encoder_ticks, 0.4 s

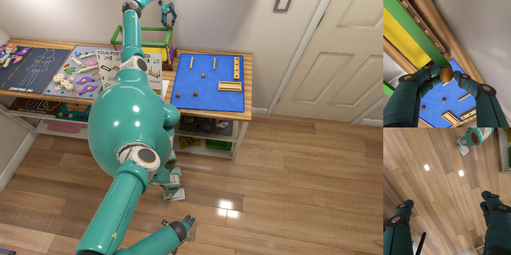R joints 65 134 -113 144 69 -36 -22, 112 -456 64, 1 1 -100, 64 77 1, 126, tips 0 -75 146, 12 74 147, -12 74 147. L joints 43 112 -59 50 -57 85 -16, 252 777 249, 0 -1 -100, 87 50 0, 20, tips 0 20 146, 12 -18 146, -12 -16 147. Torso joints 472. Base. Camera 195 -501 1024, 5 51 -86, 98 -19 -5
2785,3575,766,3684,2837,1636,1796,126,0,-75,146,12,74,147,-12,74,147,2542,3320,1381,2612,1398,3019,1866,20,0,20,146,12,-18,146,-12,-16,147,472,0,0,2048

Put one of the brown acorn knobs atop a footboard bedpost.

2785,3574,766,3684,2837,1636,1796,126,0,-75,146,12,74,147,-12,74,147,2519,3321,1398,2610,1403,3020,2424,30,0,25,145,12,-23,146,-12,-23,146,472,0,0,2048
